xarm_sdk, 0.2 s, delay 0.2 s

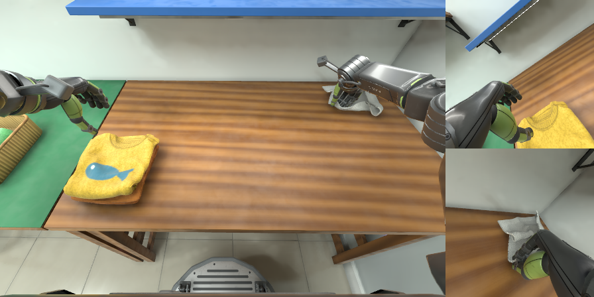R 699 -437 19, 10 -1 -99, 67 -74 8, 0, tips 15 37 125, 22 50 126, 5 54 125, -12 47 122, -28 49 109. L 440 298 178, 18 -7 -98, -98 0 -18, 63, tips 15 -8 125, 21 -85 125, 4 -86 125, -12 -86 122, -27 -88 109. Base. Head 0 52. Camera 98 0 487, 62 0 -78, 0 -100 0
right.set_servo_cartesian([699.0, -436.9, 19.1, 175.7, -4.0, 42.5])
right.set_gripper_position(1)
right.move_thumb(15.4, 37.1, 124.8)
right.move_index(21.6, 50.4, 125.7)
right.move_middle(5.2, 53.9, 125.3)
right.move_ring(-12.5, 47.2, 121.7)
right.move_little(-27.6, 49.3, 109.4)
left.set_servo_cartesian([440.3, 298.0, 178.0, -169.7, -4.1, -90.6])
left.set_gripper_position(554)
left.move_thumb(15.2, -8.0, 124.6)
left.move_index(20.8, -85.4, 125.5)
left.move_middle(4.0, -85.8, 125.4)
left.move_ring(-12.4, -85.9, 121.7)
left.move_little(-27.4, -87.9, 109.3)
base.move(0.0, 0.0, 0.0)
head.move(-0.1, 51.5)

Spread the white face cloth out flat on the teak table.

right.set_servo_cartesian([675.6, -407.8, 33.1, 175.1, -4.4, 44.0])
right.set_gripper_position(4)
right.move_thumb(20.7, 79.3, 101.1)
right.move_index(18.5, 24.9, 112.8)
right.move_middle(4.8, 41.7, 119.7)
right.move_ring(-12.3, 46.9, 121.1)
right.move_little(-27.5, 49.8, 109.4)
left.set_servo_cartesian([439.5, 298.1, 178.5, -169.6, -4.2, -90.6])
left.set_gripper_position(551)
left.move_thumb(15.2, -8.3, 124.6)
left.move_index(20.8, -86.0, 125.3)
left.move_middle(3.9, -85.9, 125.2)
left.move_little(-27.4, -88.1, 109.3)
base.move(0.0, 0.1, 0.0)
head.move(0.1, 51.5)
